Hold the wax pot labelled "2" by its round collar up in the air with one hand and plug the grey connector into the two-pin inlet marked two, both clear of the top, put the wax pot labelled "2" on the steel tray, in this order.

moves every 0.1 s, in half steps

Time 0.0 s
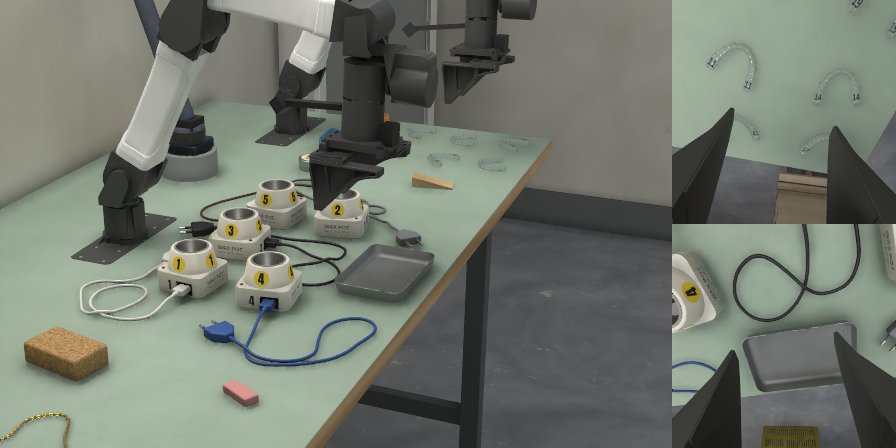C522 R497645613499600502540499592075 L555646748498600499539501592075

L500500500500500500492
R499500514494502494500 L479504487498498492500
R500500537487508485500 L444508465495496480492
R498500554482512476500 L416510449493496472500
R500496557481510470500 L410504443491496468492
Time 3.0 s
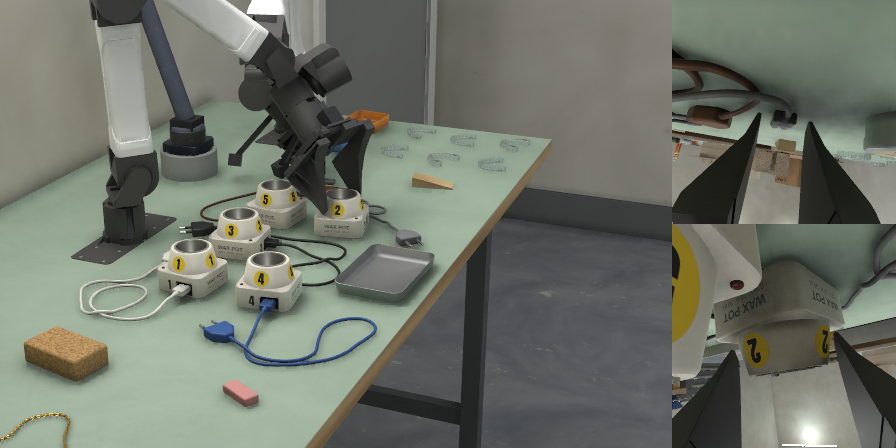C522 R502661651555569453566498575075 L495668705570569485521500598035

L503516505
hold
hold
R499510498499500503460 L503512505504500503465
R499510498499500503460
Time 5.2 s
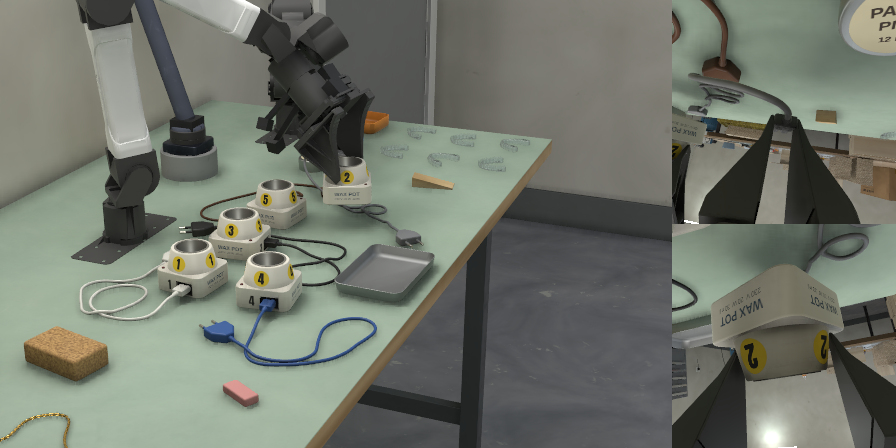C522 R505650660565568466549497587067 L503657706556571457561499579016

R523458540502476487500 L530488508497540499500
R525456541504476486500 L530490508497540499500
R528458542504478486500 L531490510496542497500
R528460542504478486500 L533490509498542497500
R529466543504476486500 L532484507498540497500
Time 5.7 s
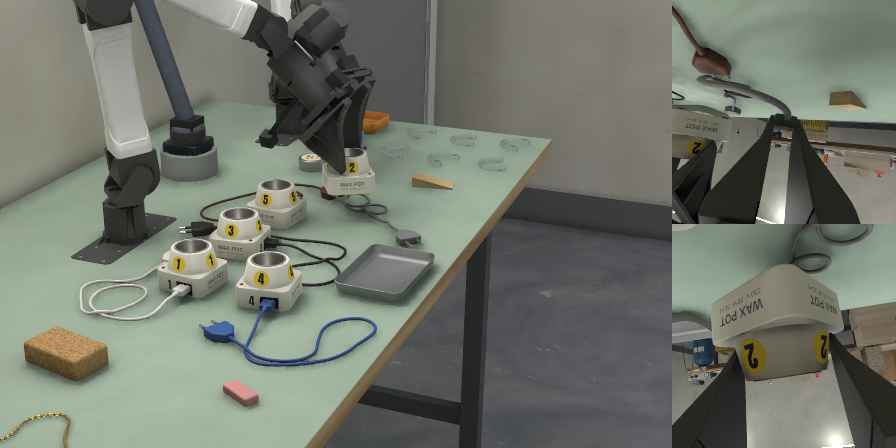C522 R506648667569569478532498595067 L511655709538570440585499553016

R526474543503476489500 L532482507497540499500
R527474544503476489500 L533486509498540501500
R526474543503478489500 L532490507500540500500
R526472543503478489500 L532490505500542500500
R527472544503476489500 L533492506498542501500
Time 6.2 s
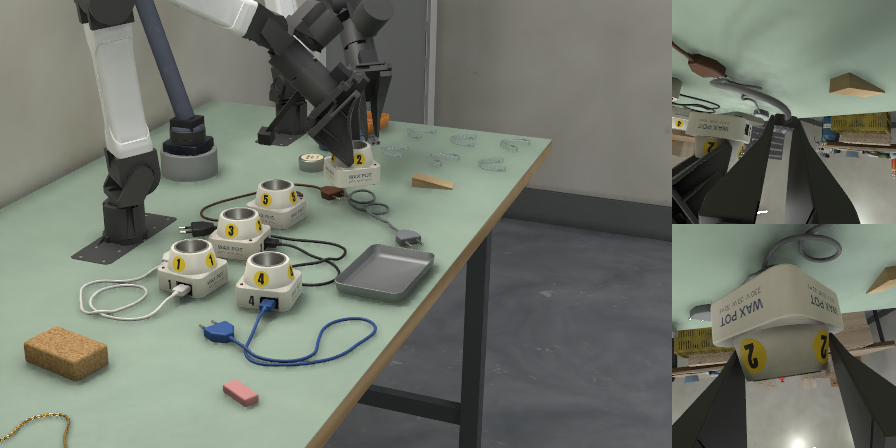C522 R507648674572568491514498599067 L518654711516571432597499522016

R527470544503476489500 L533492509498540501500
R527468544505476488500 L531490510498540501500
R527468544505476488500 L528490509498540501500
R528468546504476486500 L528490509498540501500
R527468547504476486500 L525492507501540502500
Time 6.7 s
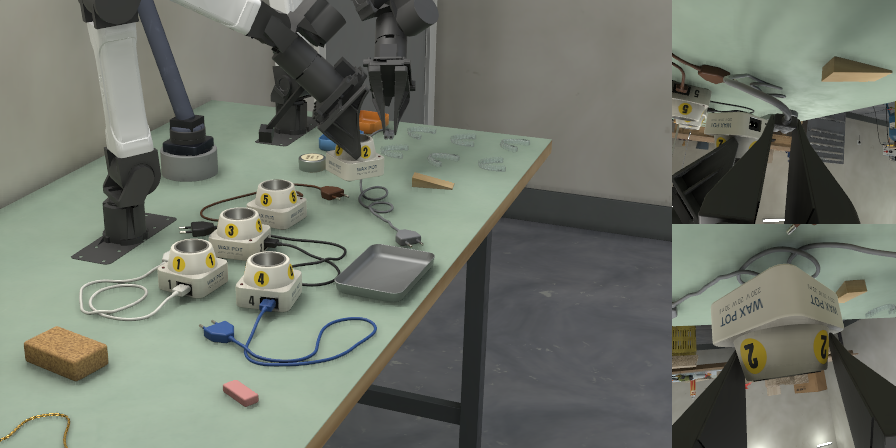C522 R509647682573568504495499600067 L525653714492571430599499488016

R527466547505478488500 L520492503498540501500
R526466545505478488500 L513494499498540501500
R527466547505476488500 L505496497498538501500
R524468546505476488500 L494496490499540503500
R524468546505476488500 L484496484499542503500
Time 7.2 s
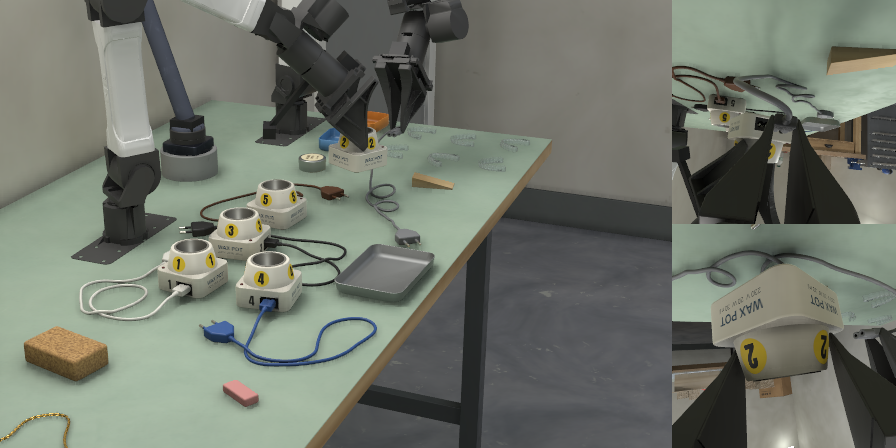C522 R510646689571568517478499597067 L526652714469571437590499456016

R524466546505476488500 L483498482498542501500
R526466545507476487500 L480498481498540501500
R523466537507484487500 L485498486499528503500
hold
hold
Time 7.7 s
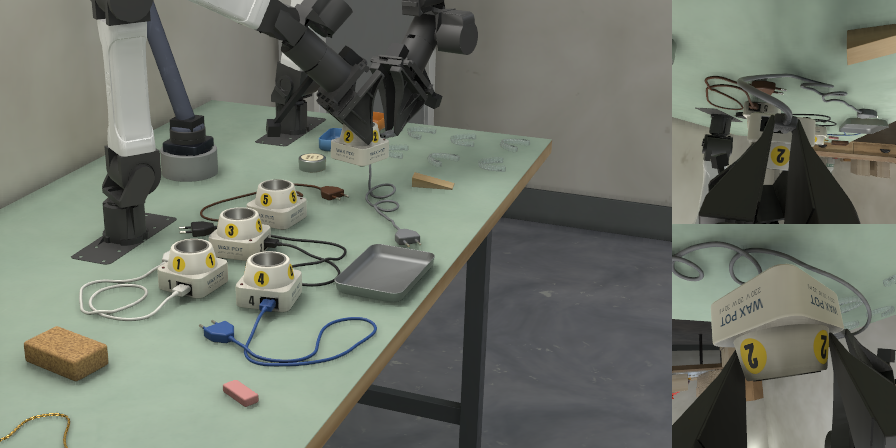C522 R511645694569568526465499594067 L523652712454571447576500435016

L499498494497502502500
hold
L497500495
L494502494501502502500
L489506488506500503500
L482510480514496504500
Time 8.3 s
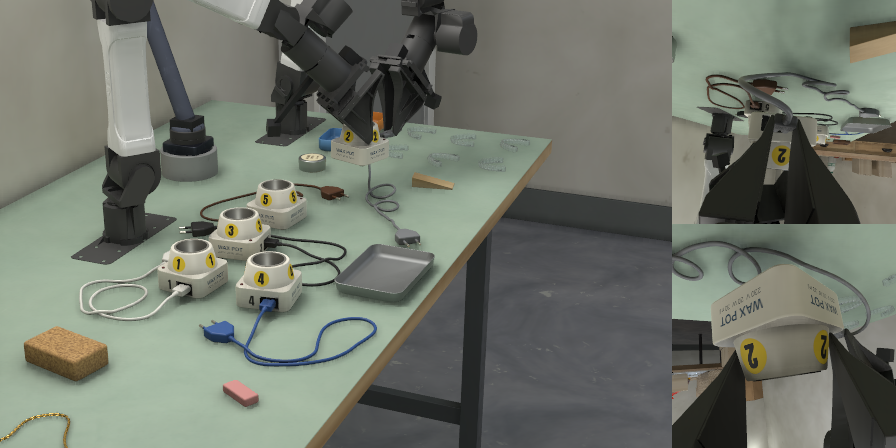C522 R511645694569568526465499594067 L522652711454571447576501435016

L478512478513498502500
L482510480507498501500
L490506487
L496506493503500501500
hold
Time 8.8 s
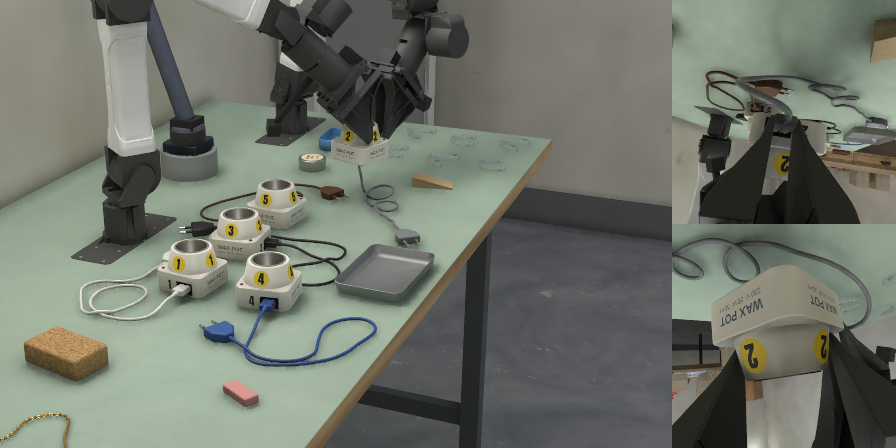C522 R511645694569568526465499594067 L519653708453573450577505436016

hold
L491500496499500503500
L484496493497500504500
L482496489
R521472518 L482496489497500502500
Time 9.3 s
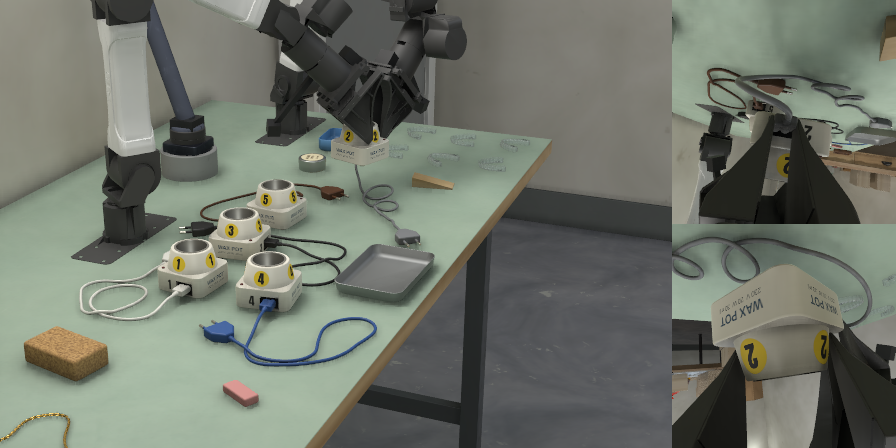C522 R511645695569568526465499594067 L517653707452572450577507436016

R524464523508496486500 L483492487495500503500
R527458528511496482500 L485490486492500502500
R529456527513496481500 L485488486492502502500
L485488486
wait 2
R527456535513492483500 L488486479489504501500
R524454542516490484500 L492484474487504498500
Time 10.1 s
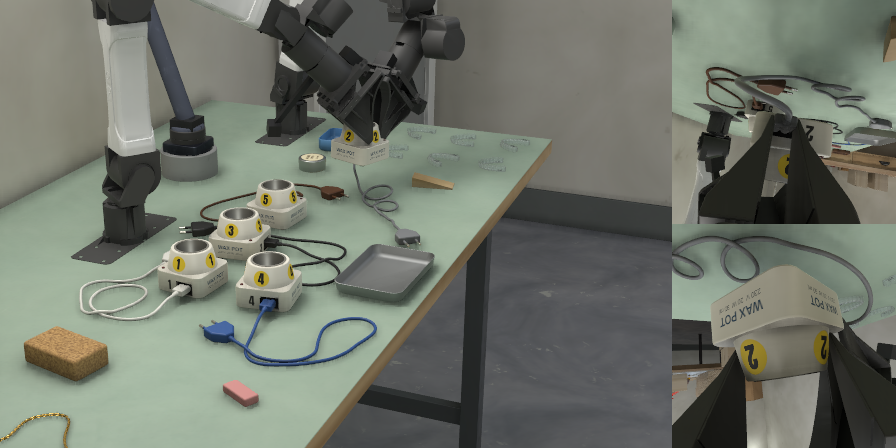C522 R511645695568568527464499593067 L516653706452572449577507437016

R521454546519490485500 L496484472486504496500
R519456547519490485500 L499484470484504495500
R516458548518490487500 L507482471484502495500
L506482469483502494500
R524454542516492484500 L492478470484504500500
R531452535514496480500 L480476472485504506500
R533452534 L478476473
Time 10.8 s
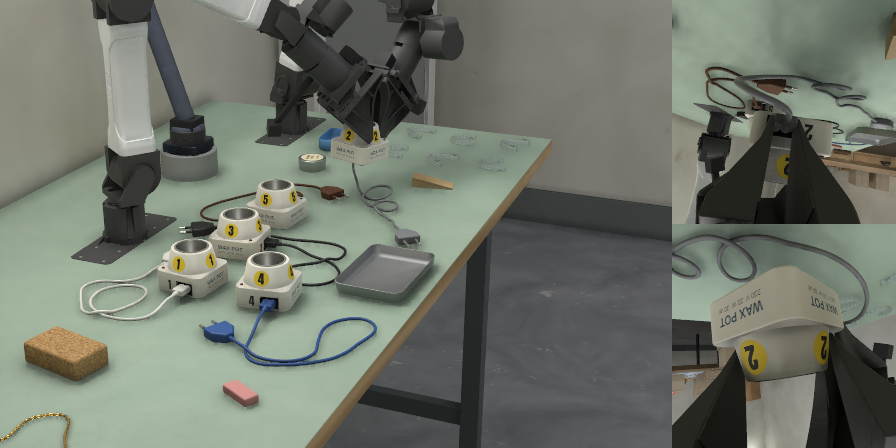C522 R511644695568568528464499593067 L516653706452572449577507437016

L478476473485504506500
R531452535
hold
R530456536 L479472471482506505500
R516472544518490487500 L480456452469508506500
R500490553519484494500 L479436429454512508500
R490500568524478498500 L473412407439516509500
R481504584530472499500 L463386385425520513500
R482490602536466496500 L450362370411526518500
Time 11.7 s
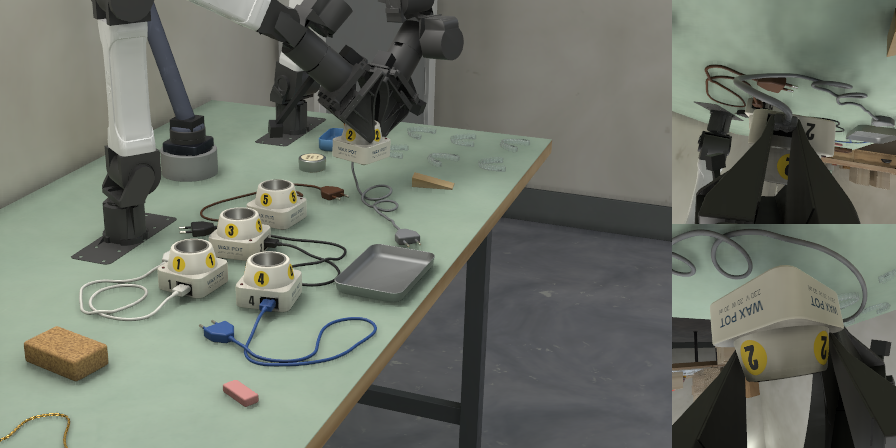C522 R511644696569566530463497593067 L516653705452571448577506436016

R489470623545462491500 L435342355400532522500
R497448637550456483500 L423330346394538528500
R502428650556452478500 L412322340386542530500
R505416660563452474500 L407314339384542531500
R507406671568454473500 L402310339382542532500
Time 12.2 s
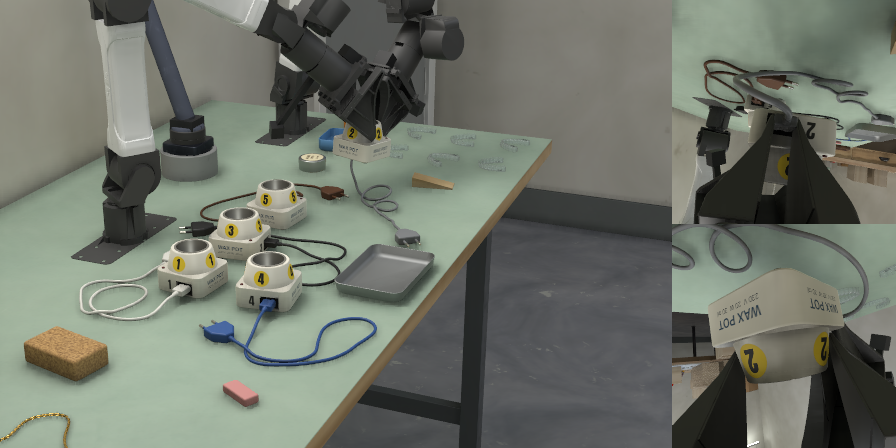C522 R512643697571563531462498592067 L515652704450569447577507436016

R504406674568452473500 L402310342
hold
hold
R500408675568444473500 L403312348381550530500
R500410672567442472500 L403314348381550533500
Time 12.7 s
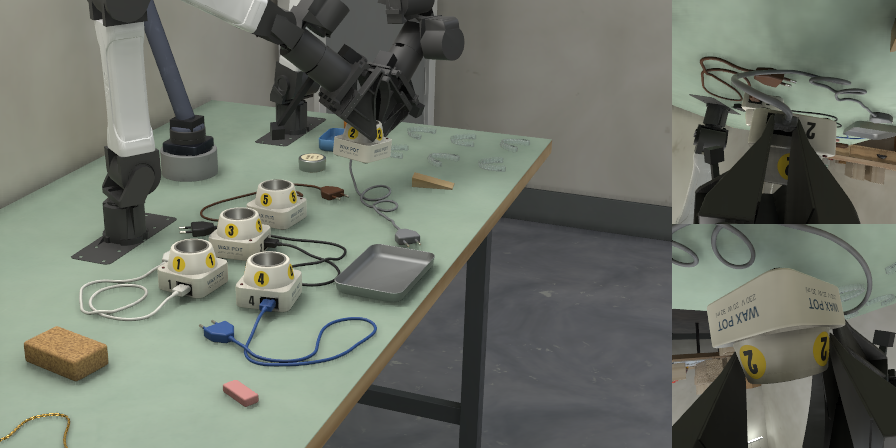C522 R513643696573562530464498593066 L515652703450568446577507437016

R498410676568446473500 L402312351383546534500
R496408681569452475500 L403308353385540533500
R498408680
R498408680568446473500 L405310356386546530500
R498408680568444473500
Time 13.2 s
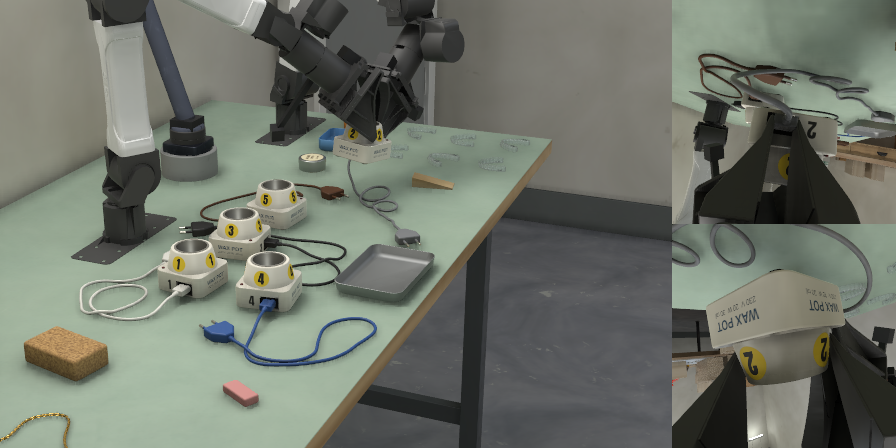C522 R513643695573561530464498593066 L514652702449566445577507437016

hold
L409310354386544530500
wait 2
R486442655555452487500 L433330365397536521500
R475472631542456497500 L456352378410530512500
R476490603531464506500 L466376391424524504500
R480502578520474512500 L473400407437520499500
R492498555511482512500 L477422426453516494500
R501492534506490510500 L482444448469512490500
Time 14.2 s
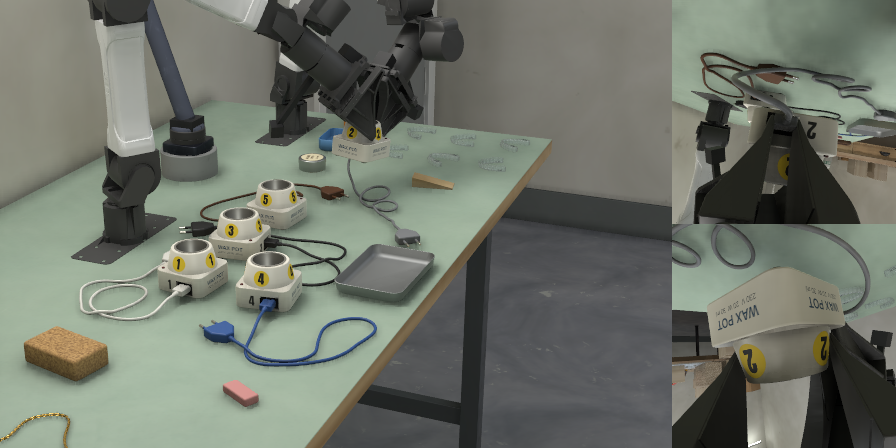C522 R512643695571565528463500593066 L514652702450567445578507437016

R504492516501496506500 L491468473486510487500
R506498499498502505500 L500494500504506482500
R506502494496504505500 L510516526518504479500
R503504498 L514528541527502478500
R509502508501502502500 L507520524519504480500
R515496519506500499500 L496506505509506483500
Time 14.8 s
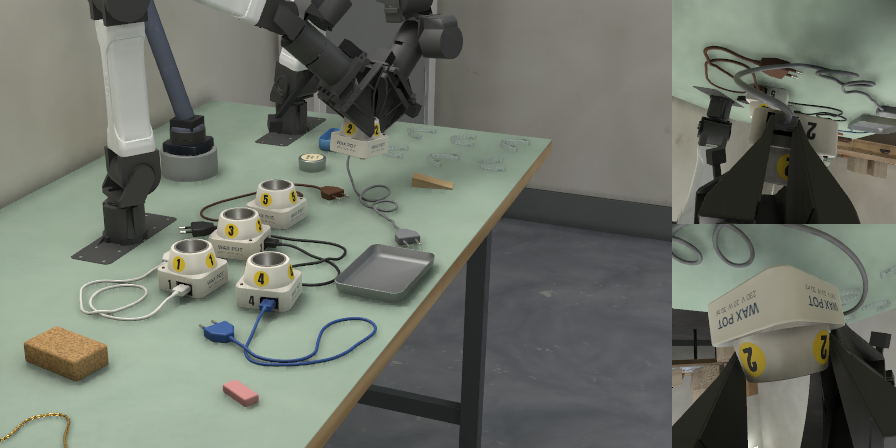C522 R511642694569567528463500593066 L514651703450567446578508438016

R517494518 L496504500507506484500
R517496518506500499500
hold
hold
R517494518505500497500 L497506502506506483520
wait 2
L489500497
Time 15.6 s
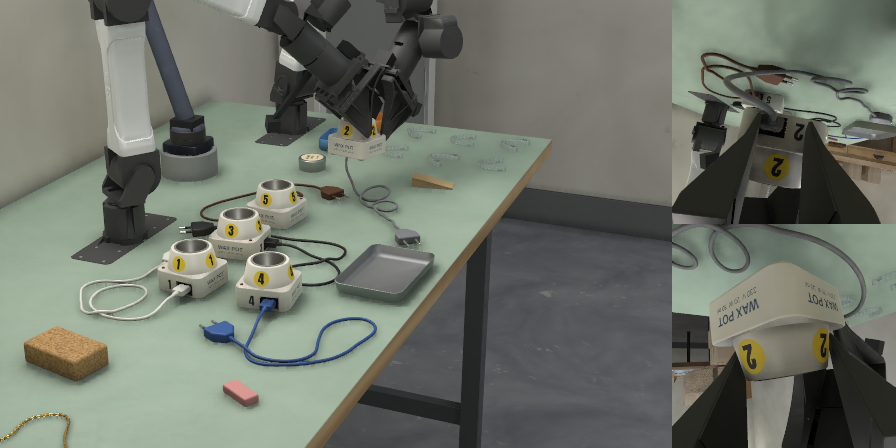C522 R511643695568568529460501592066 L515652704452570446579508439036

R525482507 L489494497500510488500
R528456477510500490500 L504470507494508497500
R532428438509496483500 L521446518489504501500
R528420399508492482500 L534438524489500504500
R516428385506486483500 L537448525495498503500
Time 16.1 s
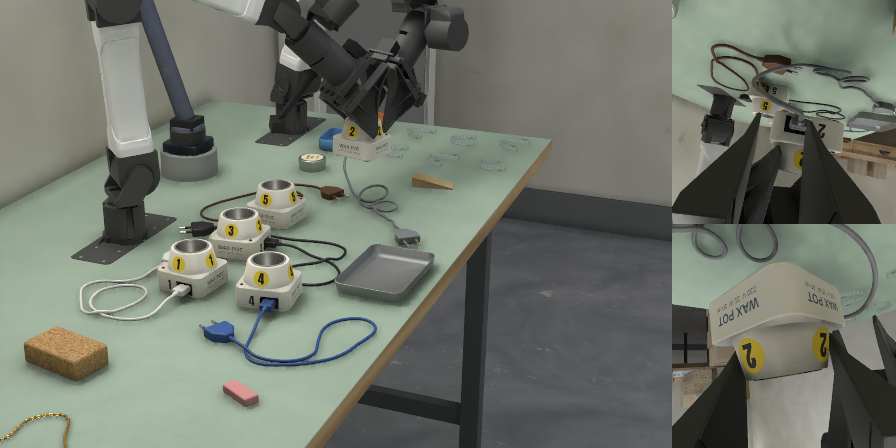C522 R513638684567567532458499591066 L517646707450567446578508438036

R511452381503482485500 L533454530
R508476383500480488500 L529460527
R511494381501480490500 L519474517
R515498379501482490500 L508490507501500502500
R518502382501482493500
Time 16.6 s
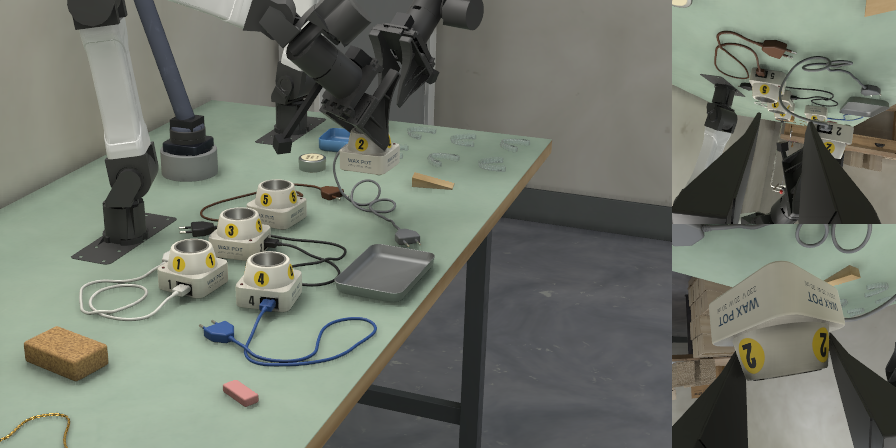C522 R514636654565563543445501583066 L522638712450567445578508438036

R518502385501480493500
R519496386501482490500
R516492385502482487500
R516496390500484488500
R516504394501484490500
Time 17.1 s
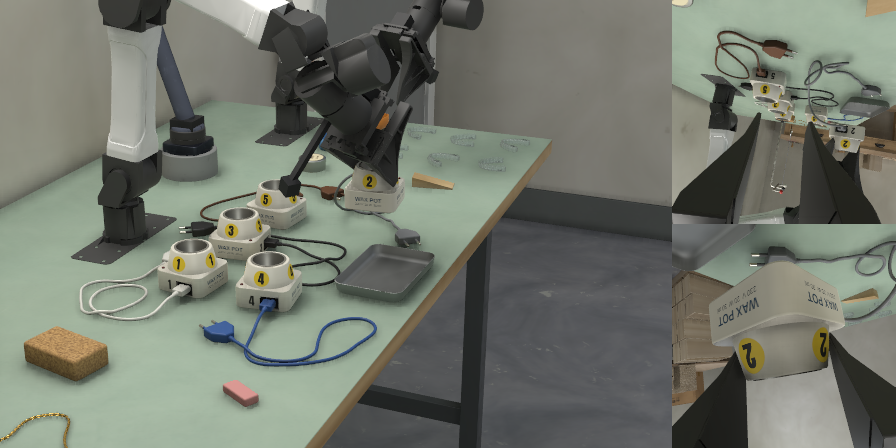C522 R515640626559562552433501575066 L522638712450567445578508438036

R514516403502486492500
R512526408504488491500
R512532415504488491500
R513530421502488492500
R512516447
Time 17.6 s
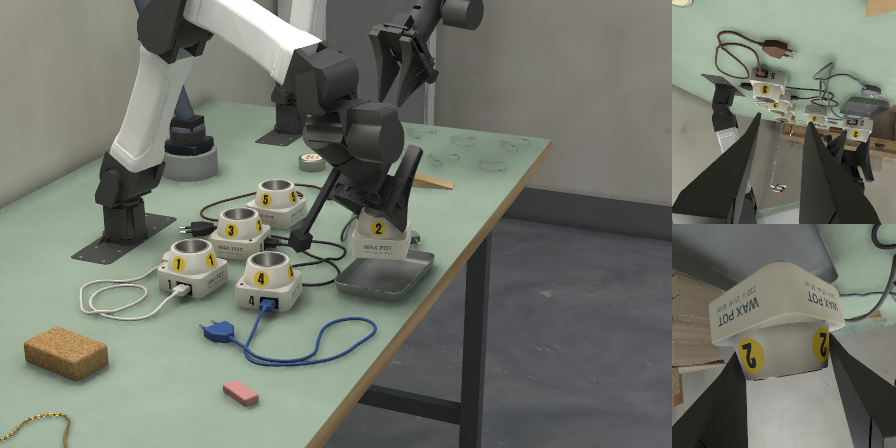C522 R517650605554561558426502567066 L522638712450567445578508438036

R508498477503498494500
hold
hold
hold
R507498505502502495500
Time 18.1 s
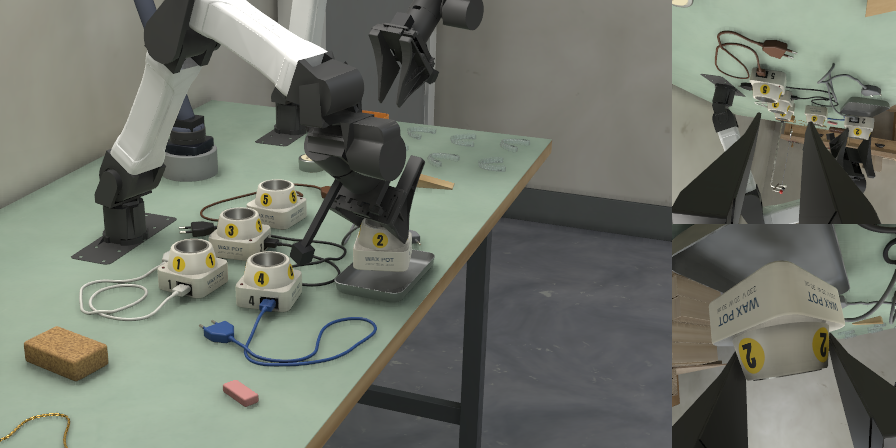C522 R517651602553561558425502566066 L522638712450567445578508438036

R509510511498504497500
R503526510500504500500
R503526510500502500500
R506518506501500497500
R503518505502498499500
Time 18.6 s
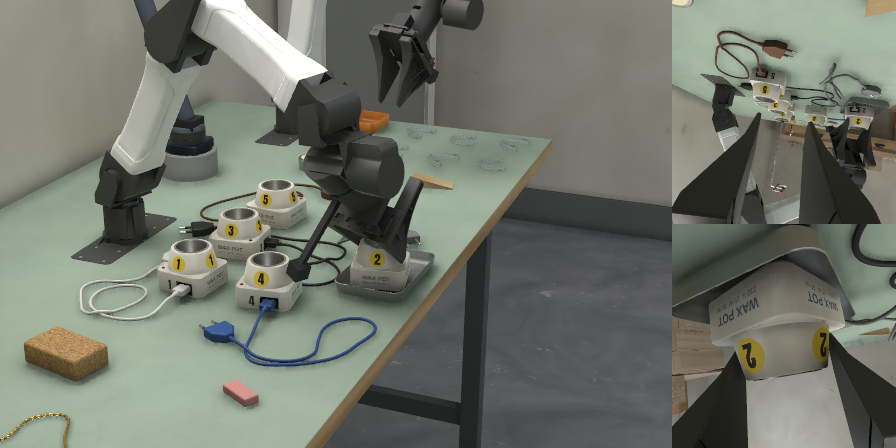C522 R516659603553563556427501568066 L522638712450567445578508438036

R500518504501498502500
R498520505
R498520505502500503500
R498520505
hold
hold
R500500500500500500500
hold
hold
hold
R500500500
hold
hold
hold
R500500500500500500510
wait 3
R496496497
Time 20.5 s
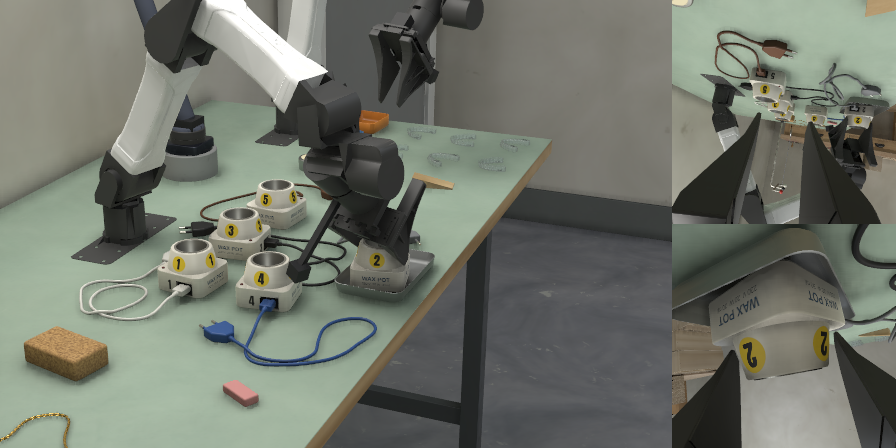C522 R516659602554563556427501568075 L522638712450567445578508438036

R485480481
R471462466502500499500
R464450452
R462450453
R463452459500500500500
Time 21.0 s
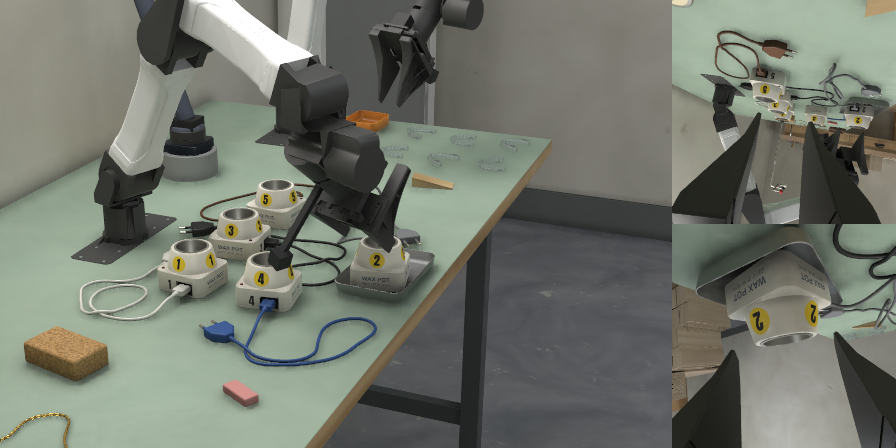C522 R510652596554563556427501569075 L522638712450567445578508438036

R466458464499500503500
R476476474
hold
hold
hold
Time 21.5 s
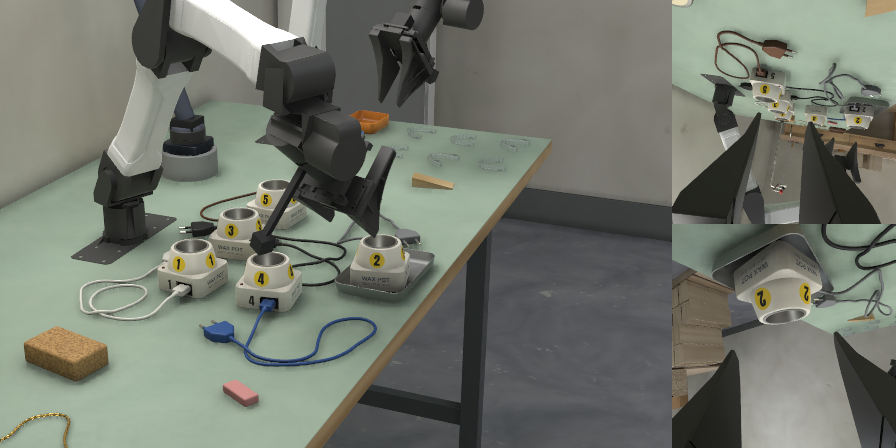C522 R505644591554563556427501569075 L522638712450567445578508438036

hold
hold
hold
hold
hold
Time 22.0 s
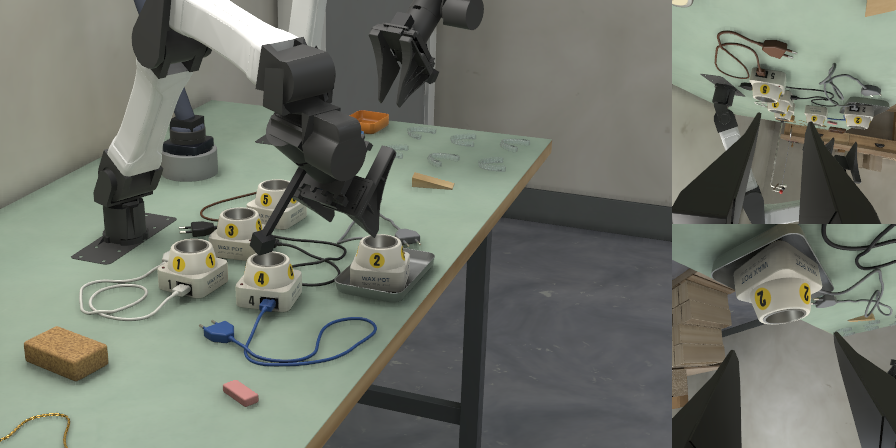C522 R505644591554563556427501569075 L522638712450567445578508438036

hold
